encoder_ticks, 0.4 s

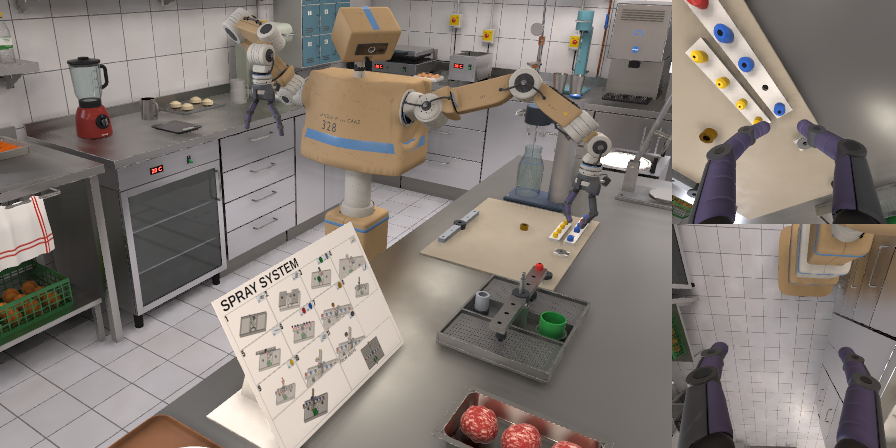R joints 149 26 -110 119 -71 49 92, 283 -192 290, 0 0 -100, 0 100 0, 126, tips 0 -74 146, 0 74 147. L joints 31 120 -104 66 -21 53 -54, -36 760 85, 10 -5 -99, 51 86 0, 31, tips 0 24 146, 0 -24 147. Torso joints 551. Base. Camera 1715 1067 774, -76 -51 -40, -56 83 1
3747,2349,799,3405,1244,2607,3097,126,0,-74,146,0,74,147,2396,3415,860,2801,1814,2648,1437,31,0,24,146,0,-24,147,551,0,0,2048

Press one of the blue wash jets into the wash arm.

3747,2350,800,3406,1244,2608,3098,126,0,-74,146,0,74,147,2396,3416,859,2802,1814,2648,1437,31,0,24,146,0,-24,147,551,-9,0,2048
